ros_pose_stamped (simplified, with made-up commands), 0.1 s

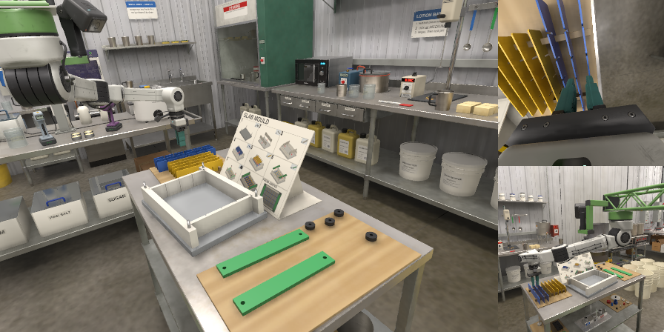R 779 411 108, 0 -1 -100, 1 100 -1, 21. Base. Camera 385 -888 526, 46 79 -39, 85 -53 -7
pose: {position: {x: 0.7785, y: 0.4106, z: 0.1083}, orientation: {x: -0.004, y: -1.000, z: 0.004, w: 0.002}}
gripper: {position: 0.0214}
base: {forward: 0.0000, left: 0.0000, turn_left: 0.000}

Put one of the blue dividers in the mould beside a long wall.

pose: {position: {x: 0.7850, y: 0.4272, z: 0.0988}, orientation: {x: -0.006, y: -1.000, z: 0.000, w: -0.001}}
base: {forward: 0.0000, left: -0.0001, turn_left: 0.000}
